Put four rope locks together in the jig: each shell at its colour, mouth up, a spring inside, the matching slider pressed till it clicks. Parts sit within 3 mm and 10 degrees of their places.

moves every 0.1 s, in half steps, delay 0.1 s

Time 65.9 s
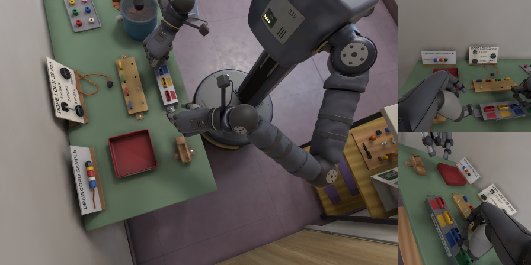C572 R493687367494599489439487421000t517537606i519553608m506544565r490541559l479540553e490657469 L509668320471577557589500546016t515474624i515431626m506456574r490460566l479461559e614664276

R500524500
R502514499
hold
hold
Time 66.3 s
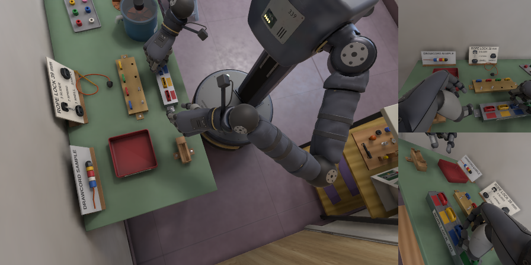C572 R493691367494599489439487422000t517537606i519553608m506544565r490541559l479540553e491659470 L509668320471577557589500546016t515474624i515431626m506456574r490460566l479461559e614664276

hold
Rt500502499i500498499
Rt499500500i500499500
Rt500498500i500502500
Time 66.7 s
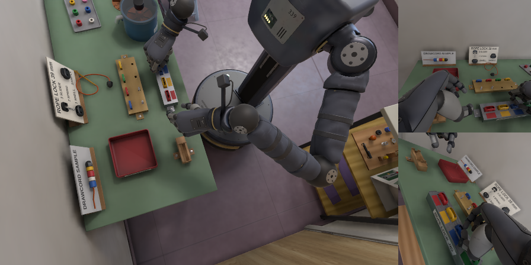C572 R493691367494599489439487422000t517537606i519553608m506544565r490541559l479540553e491659470 L509668320471577557589500546016t515474624i515431626m506456574r490460566l479461559e614664276

R500498500t500497500i499503500
R500492500t501494500i499508500m500500501r500500501l500500501
R496486498t500497500i499507500m500501503r500500503l500499502
R482486483498500501500m500501504r500500504l501498503
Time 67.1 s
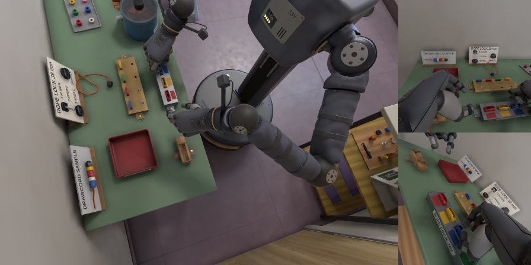C572 R493690367494599489439487422005t517532606i518560608m506545566r490541560l478540554e491658469 L509668320471577557589500546016t515474624i515431626m506456574r490460566l479461559e614664276

R466488462i500502500m500501504r500500504l501498503
R451498445498500504500m500498505r500500502l500500502
R443508436499500505500m500498504r500500502l500500502
R446516437499500505500m500499504r500500502
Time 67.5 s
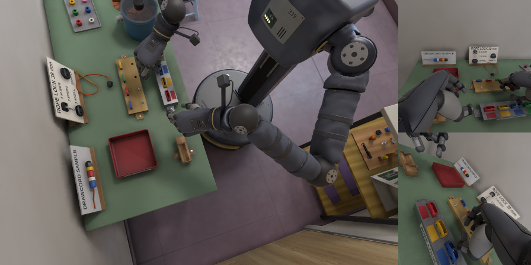C572 R485689358492599487440485422005t517532606i518562608m506544571r490541564l478538557e489658463 L509668320471577557589500546016t515474624i515431626m506456574r490460566l479461559e614664276

R454522446498500504500l501500502
R472526468498500504500
R487524487l500501501
R496516498
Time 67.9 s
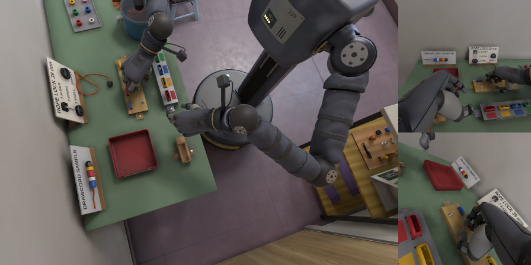C572 R476694348490599487440483422005t517532606i518562608m506543574r490541565l479538559e488661454 L509668320471577557589499546016t515474624i515431626m506456574r490460566l479461559e614664276

hold
hold
hold
R502498499t500505501i500495500
hold
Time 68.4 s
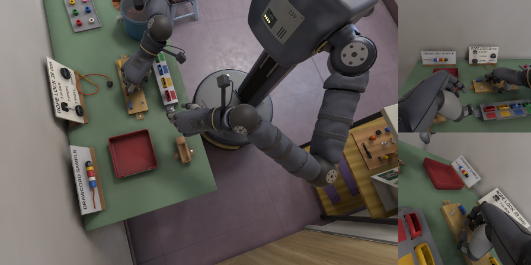C572 R476695348489598486440483422005t517533606i518562608m506543574r490541565l478539560e488662454 L509668320471577557589500546016t515474624i515431626m506456574r490460566l479461559e614664276

Rt500504500i500495500
Ri501495500
Ri501495500
Rt500501500i500495499
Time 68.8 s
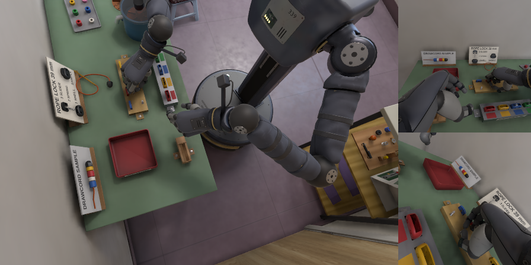C572 R476695348489598486440483422000t517537606i519554609m506543574r490541565l478539560e488662454 L509668320471577557589500546016t515474624i515431626m506456574r490460566l479461559e614664276

Rt500498500i500499499
Rt501501498i501498498m500500499r500500499l501500499
Rt501502498i501497498m500500497r500500497l501500497
Rt501504498
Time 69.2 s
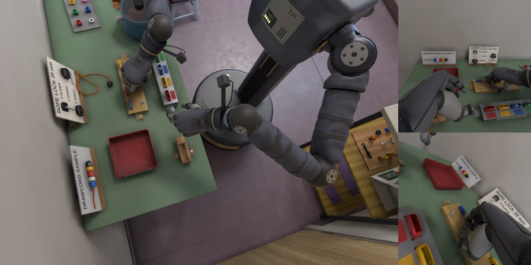C572 R476695348489598486440483422000t518536606i519553608m506544574r490541565l479539559e488662454 L509668320471577557589500546016t515474624i515431626m506456574r490460566l479461559e614664276

Rt500502499i500498499m500500497r500500497l500500497
Rm500500497r500500497
R500496500m500500497r500501498l500501498
R500492500
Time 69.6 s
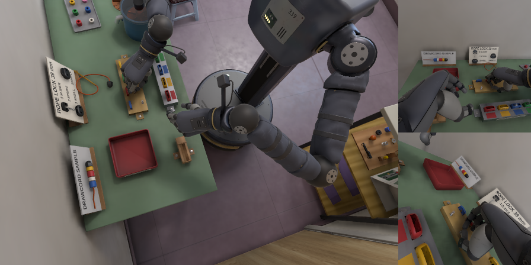C572 R476695348489598486440483422000t518537606i519553608m507544569r490541561l479539556e488661454 L509668320471577557589500546016t515474624i515431626m506456574r490460566l479461559e614664276

R501482502
R507472503499500498500
R531462509501500495500
R560458518504500491500
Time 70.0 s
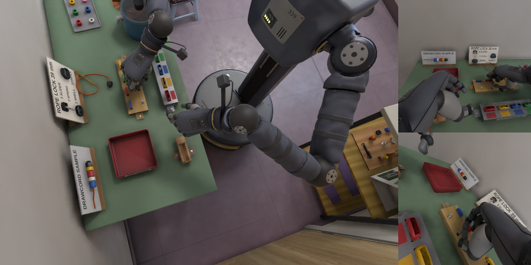C572 R477690348490599486440483422000t518537606i519553608m507544568r490541560l479540555e488660454 L509668320471577557589499546016t515474624i515431626m506456574r490460566l479461559e614664276

R578468525504498491500
R585480528504498491500
R566496524504500491500
R540506513
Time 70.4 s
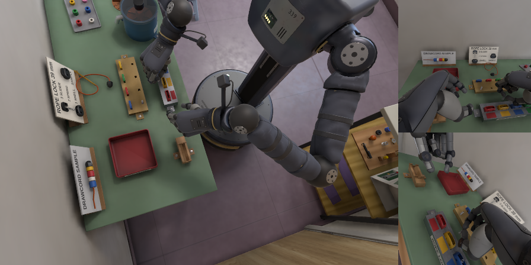C572 R494684354497599489440489421000t518537606i519553608m507544568r490541560l479540555e487658454 L509668320471577557589500546016t515474624i515431626m506456574r490460566l479461559e614664276

R519506505502500496500
hold
R500500500
hold
hold
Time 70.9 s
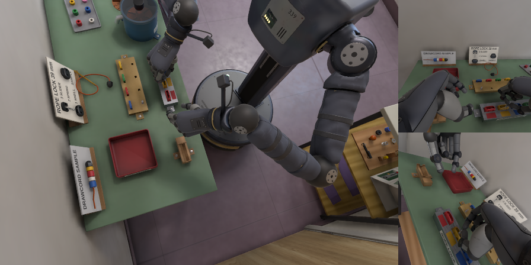C572 R498685355499599490439492421000t518537606i519553608m507544568r490541560l479540555e487658454 L509668320471577557589500546016t515474624i515431626m506456574r490460566l479461559e614664276

Re492480502
Re488462503
Re487456505
Re490462503
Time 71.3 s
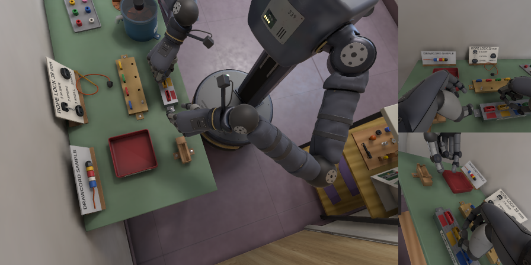C572 R498685355499599490439492421000t518537606i519553608m507544568r490541560l479540555e486654454 L509668320471577557589499546016t515474624i515431626m506456574r490460566l479461559e614664276

hold
hold
hold
hold
R496502500496500498500
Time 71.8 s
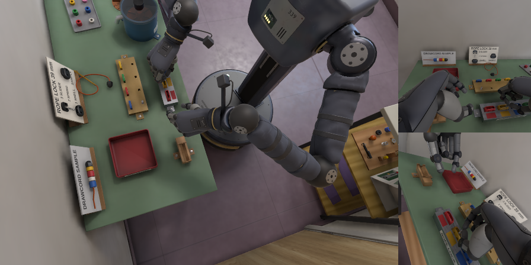C572 R498685355499599490439492421000t518537606i519553608m507544568r490541560l479540555e484650455 L509668320471577557589500546016t515474624i515431626m506456574r490460566l479461559e614664276

R492506498492500495500
R493514500495500496500
R498522501
R502526499
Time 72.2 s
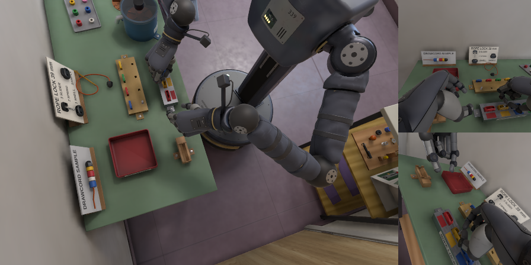C572 R497687355502599487439491421000t518537606i519553608m507544568r490541560l479540555e485651457 L509668320471577557589500546016t515474624i515431626m506456574r490460566l479461559e614664276

R502524499
R500514500
hold
hold
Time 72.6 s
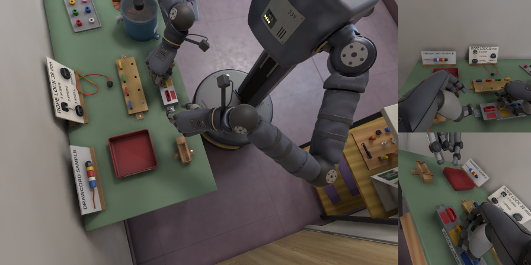C572 R497691354502599487439491421000t518537606i519553608m507544568r490541560l479540555e486653457 L509668320471577557589499546016t515474624i515431626m506456574r490460566l479461559e614664276

hold
Rt500501500i500499500
Rt499500500i500499500
R500498500t500498500i500502500
Rt500497500i500503500
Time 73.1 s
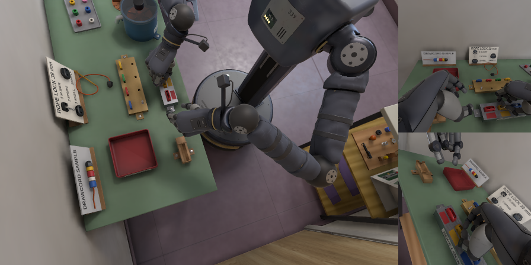C572 R497691354502599487439491421000t517537606i519553608m507544568r490541560l479540555e486653458 L509668320471577557589500546016t515474624i515431626m506456574r490460566l479461559e614664276

R500492500t500494500i499509500m500500501r500500501l500500501
R498486497t500497500m500500502r500500502l500500502
R484486481500500504500m500500505
R468488463500500507500t500500501r500500502l500500502
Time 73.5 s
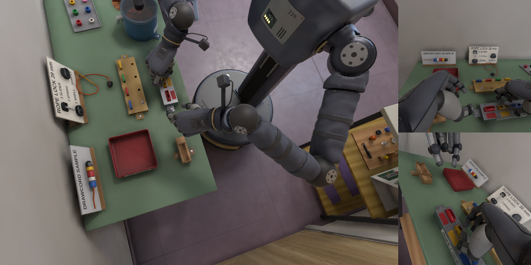C572 R496689354501599487439490421005t517532606i518561608m507543570r490541562l478540556e485652456 L509668320471577557589500546016t515474624i515431626m506456574r490460566l479461559e614664276

R453498444499500510500m500500503r500500502
R443508436498500513500m500500502r500500502l500500502
R444516438498500513500r500500502
R455522448499502510500
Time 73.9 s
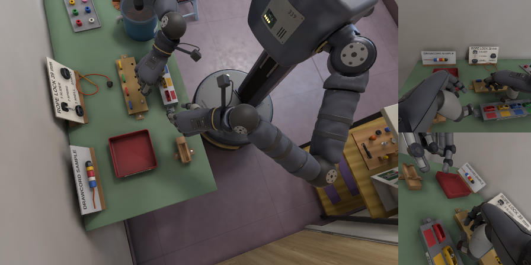C572 R487689343495599486440486421006t517532607i518562608m507543574r490541564l478540558e484652448 L509668320471577557589500546016t515474624i515431626m506456574r490460566l479461559e614664276

R473526467500502507500r500499501l501499501
R489524486r500499501
R496514498
hold
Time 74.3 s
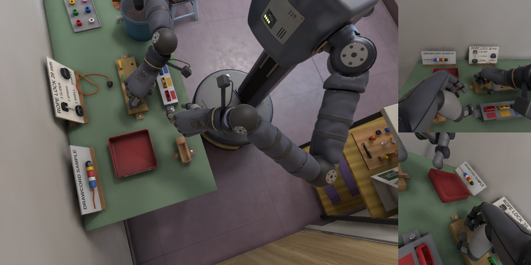C572 R480694335490599487440483422006t517532607i518562608m507543574r490541566l479539559e485654441 L509668320471577557589500546016t515474624i515431626m506456574r490460566l479461559e614664276

hold
hold
Rt500504500i500496500
Rt500505500i500495500
Ri500495500
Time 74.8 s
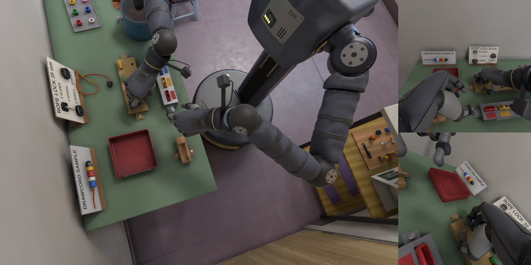C572 R480695335490598486440483422003t517534607i518560608m507543574r490540566l479539559e485655441 L509668320471577557589500546016t515474624i515431626m506456574r490460566l479461559e614664276

Ri500495500
Ri500495500
Rt500501500i501495500
Rt500502500
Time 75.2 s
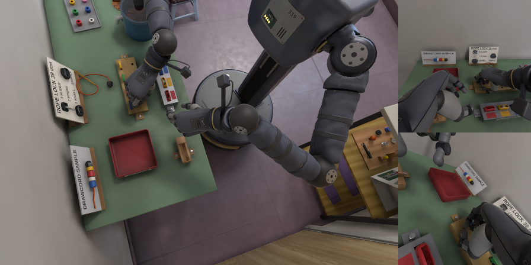C572 R480695335490598486440483422000t517537607i519555608m507543574r490540566l479539559e485655441 L509668320471577557589500546016t515474624i515431626m506456574r490460566l479461559e614664276

Rt500500499i500498499
R500502500t501502497i501497497m500500497r500500497l500500498
hold
Rt501505498i501496498m500500497r500500497l501500497
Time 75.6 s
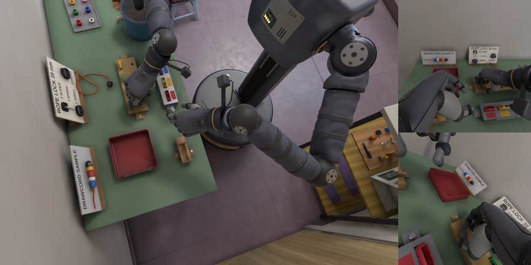C572 R480695335490598486440483422000t517536606i519553608m507543574r490540565l479539559e485655441 L509668320471577557589500546016t515474624i515431626m506456574r490460566l479461559e614664276

R502496499m500500497r500500497
R502492499t500503499i500497499m500500497r500500497l500500498
R500484500m500500497r500501498l500501498
R505474501
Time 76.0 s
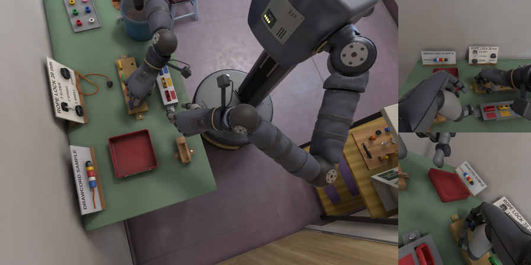C572 R480694335490599486440483422000t518537606i519553608m507543569r490540561l479539556e485654441 L509668320471577557589500546016t515474624i515431626m506456574r490460566l479461559e614664276

R530462510502500496500
R556456520505500492500
R577464526504500491500
R586480527504500491500
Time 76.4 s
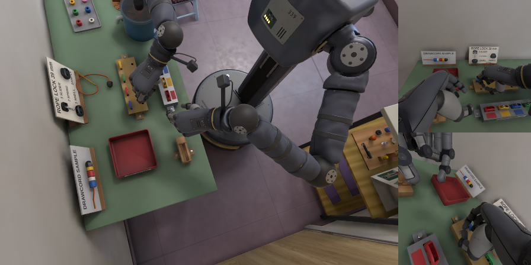C572 R486687338492599488439486422000t517536606i519553608m507543568r490541560l479540555e484651441 L509668320471577557589499546016t515474624i515431626m506456574r490460566l479461559e614664276

R569496522505500492500
R543504514504500495500t501504499
R520506507502500496500t501503499
hold
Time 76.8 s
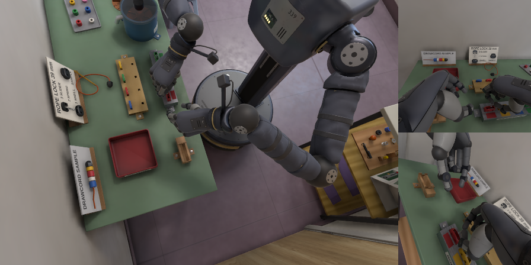C572 R501685342497599490439491421000t517536606i519553608m507543568r490541560l479540555e484651440 L509668320471577557589500546016t515474624i515431626m506456574r490460566l479461559e614664276

hold
hold
R497502499502498503500
R493506497501500506500
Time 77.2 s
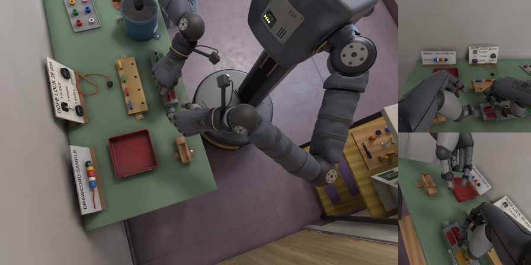C572 R502685343498600490439491421000t518537607i519553608m507543568r490541560l479540555e484651440 L509668320471577557589500546016t515474624i515431626m506456574r490460566l479461559e614664276

R495514499500500504500
R498522501
R500526500
R500524500
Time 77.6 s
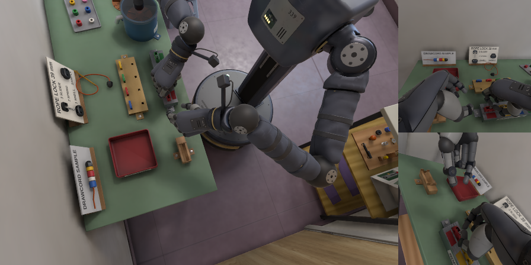C572 R501688342495600491440490421000t518537607i519553608m507543568r490541560l479540555e484652440 L509668320471577557589500546016t515474624i515431626m506456574r490460566l479461559e614664276

R500514500
hold
hold
hold
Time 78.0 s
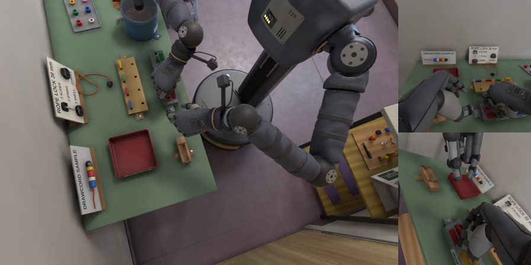C572 R501691342495600491439490421000t518537607i519553608m507543568r490541560l479540555e485654440 L509668320471577557589500546016t515474624i515431626m506456574r490460566l479461559e614664276

Rt500501499i500499499
Rt499500500i500499500
R500498500t500498500i500502500
R498496501t500497500i500503500
R492488502500504500500t500494500i499509500m500500501r500500501l500500501
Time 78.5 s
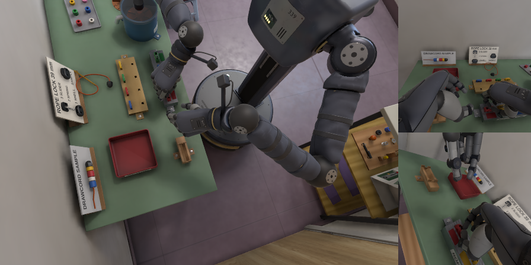C572 R501691342495600491439490421000t517536606i519553608m507543568r490541560l479540555e485654440 L509668320471577557589500546016t515474624i515431626m506456574r490460566l479461559e614664276

R481482507502510499500t500496500i499508500m500500504r500500502l500500502
R453486519503522498500t500498500i499506500m500500505r500500503l500500503
R429494529504532495500m500500504r499500503l500500502
R416502534504536495500m500500503l500500502
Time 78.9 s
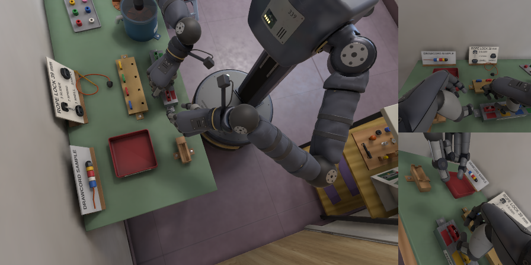C572 R493688345496600493430492429006t518531606i518562608m507543572r490541563l479540557e484651443 L509668320471577557589500546016t515474624i515431626m506456574r490460566l479461559e614664276

R412506536504538495500r500500502
R414508535505538497500
R415512533505536497500l500499501
R421520531505536497500r500499501
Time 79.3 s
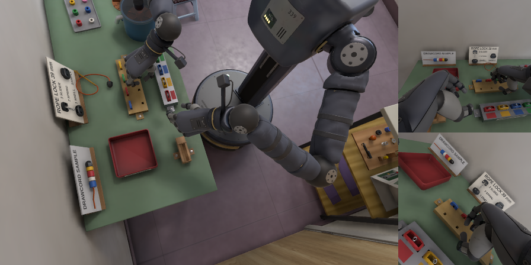C572 R477690352498600497414497448006t517531606i518563608m507543574r490541565l478540558e484650446 L509668320471577557589500546016t515474624i515431626m506456574r490460566l479461559e614664276

R430526528503532498500
R458530516502520499500
R485530507502510499500
R500518500
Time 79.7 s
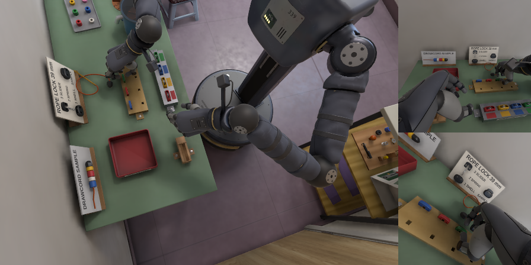C572 R462695358500600500405500469006t517531606i518563608m507543574r490540566l478539559e484651447 L509668320471577557589499546016t515474624i515431626m506456574r490460566l479461559e614664276

hold
hold
hold
Rt500505500i500495500
hold
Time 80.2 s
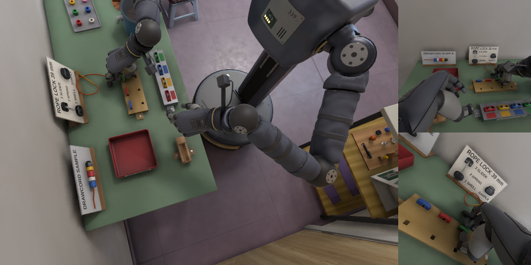C572 R462697358500600500405500470006t517531606i518563608m507543574r490540566l478539559e484652447 L509668320471577557589500546016t515474624i515431626m506456574r490460566l479461559e614664276

Ri501495500
Ri501495500
Rt500501500i501495500
Rt500501500i500495499
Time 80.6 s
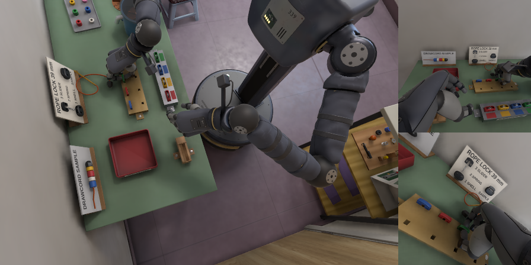C572 R462697358500600500405500470000t518536606i519557608m507543574r490540566l478539559e484652447 L509668320471577557589500546016t515474624i515431626m506456574r490460566l479461559e614664276

Rt500499499i500499499l501500500
Rt501502497i501497497m500500498r500501498l501500498
R501494502t501503497m500500497r500500497
R501482502t501505498i501496498m500500497r500500497l501500497
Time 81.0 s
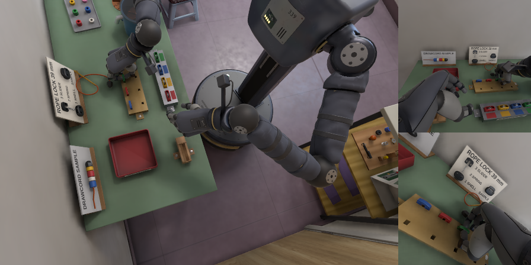C572 R462697358500600500405500470000t518535606i519554608m507543574r490540565l479539559e484652447 L509668320471577557589500546016t515474624i515431626m506456574r490460566l479461559e614664276

R513468511499500503500t500504499i500496499m500500497r500500497
R535458528499502505500m500500497r500500497l501501498
R557460548499504505500m500500497r500500497l500500498
R574472561499504505500i501496498m500500497r500500497l500500498
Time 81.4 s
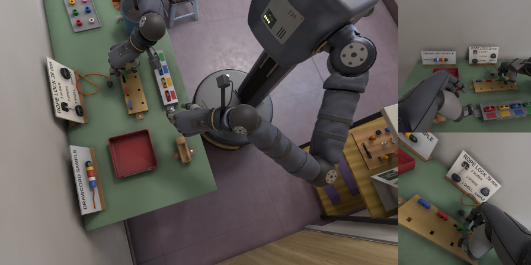C572 R466691361498600500404498471000t518536606i519554608m507543569r490540562l479539556e484650449 L509668320471577557589499546016t515474624i515431626m506456574r490460566l479461559e614664276

R582482567500502507500t501504498m500500497l500500498
R582490567500502507500m500500497r500501497l500501498
R569496557500502504500
R549504538501502502500m500501498l500501498e502494515
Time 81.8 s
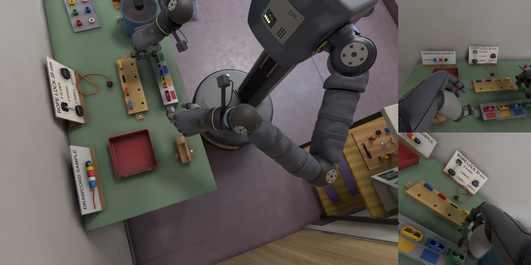C572 R483686375492600498404492473000t518536606i519553608m507543566r491540558l479540553e485649459 L509668320471577557589499546016t515474624i515431626m506456574r490460566l479461559e614664276

R527508521501502502500r499501499e499488505
hold
hold
Rm500501499r500502499l500501500
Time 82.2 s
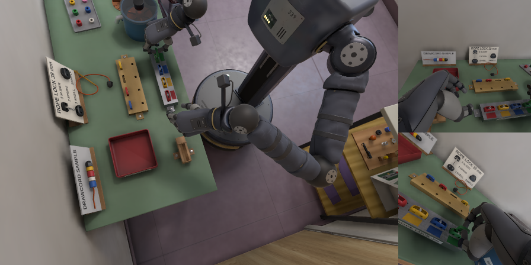C572 R489687380490600498404490474000t518536606i519553608m507544564r490541557l478541551e485647461 L509668320471577557589499546016t515474624i515431626m506456574r490460566l479461559e614664276

hold
R500502500501500497500
R500506500500502496500
R500508500
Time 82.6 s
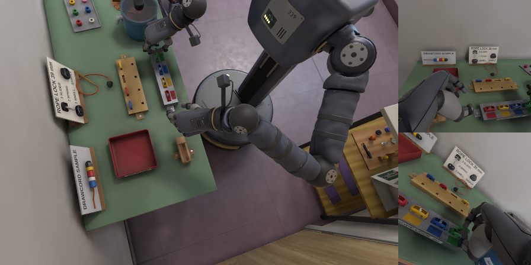C572 R489687380492600499404492474000t518536606i519553608m507545563r490543556l478542551e485647461 L509668320471577557589500546016t515474624i515431626m506456574r490460566l479461559e614664276

R500510500499502498500
R500514500
R500516500
R500512500
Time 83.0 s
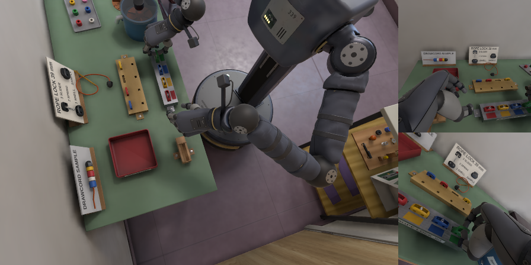C572 R489691380493600498403493475000t518536606i519553608m507545563r490543556l478542551e485649462 L509668320471577557589500546016t515474624i515431626m506456574r490460566l479461559e614664276

hold
hold
hold
Rt500502499i500498499
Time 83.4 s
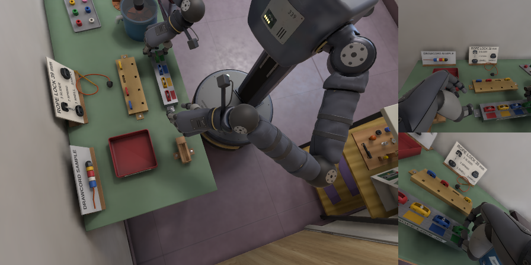C572 R489691380493600498403493475000t518536606i519553608m507545563r490543556l478542551e485649462 L509668320471577557589500546016t515474624i515431626m506456574r490460566l479461559e614664276

Rt499500500i500499500
Rt500498500i500502500
R500496500501498497500t500497501i500503500
R498486501502494492500t501496500i500504500
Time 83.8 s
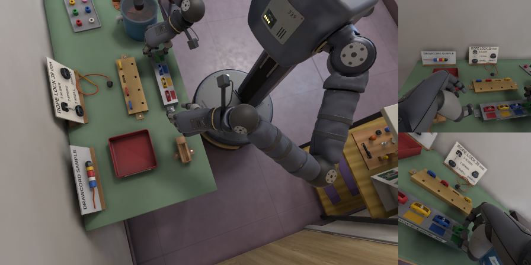C572 R490691380493600498403493475000t517535606i519555608m507545563r490543556l478542551e485649462 L509668320471577557589500546016t515474624i515431626m506456574r490460566l479461559e614664276

R499480503503490489500i499504500m500500501
R499484503502492492500t500499500i499505500m500499505r500499502l500500503
Rm500499506r500498506l501498505
Rm499500506r500499504l500499503
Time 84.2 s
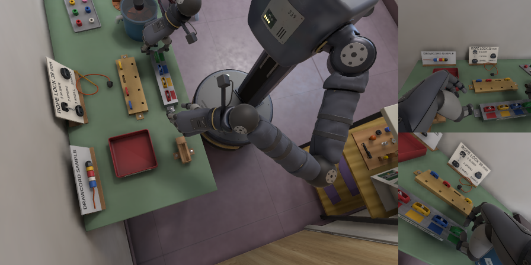C572 R489688380500600500405500470006t518532606i518560608m507545566r490542557l478542553e485646464 L509668320471577557589500546016t515474624i515431626m506456574r490460566l479461559e614664276

Rt500501500m499500506r500499506l501498505
Rt500504500i501495500m500499506r500499506l501499505
R500502500t500505500m500499504
Ri501494499
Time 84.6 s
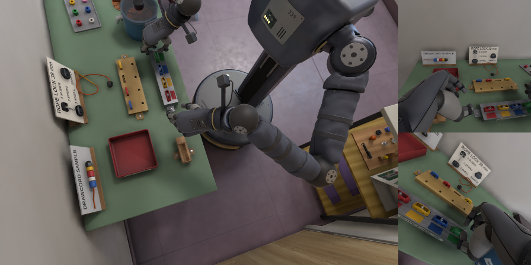C572 R489688380500600500405500470002t518534606i519559608m506544574r490541565l479539559e485646464 L509668320471577557589500546016t515474624i515431626m506456574r490460566l479461559e614664276

R500502500i500494499
R500504500i500495500
R500510500t500501500i500496500
R500514500t500502500
